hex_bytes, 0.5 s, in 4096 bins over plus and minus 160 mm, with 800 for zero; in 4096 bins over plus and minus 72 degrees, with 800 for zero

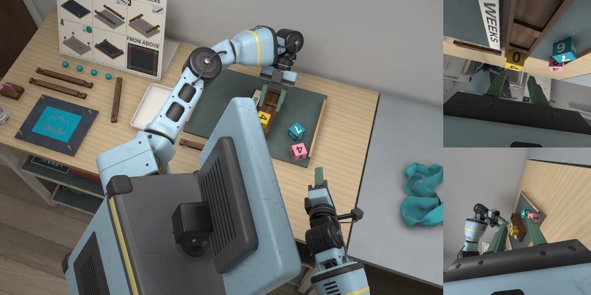R 261 1112 493, 13 34 93, 38 85 -37, 42. L 136 1165 772, -26 65 -71, 94 2 -33, 46. Base. Camera 1295, -1 88 47, 100 2 0

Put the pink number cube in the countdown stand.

8008008008008008009E26FDAB794471B9706A7950800800800
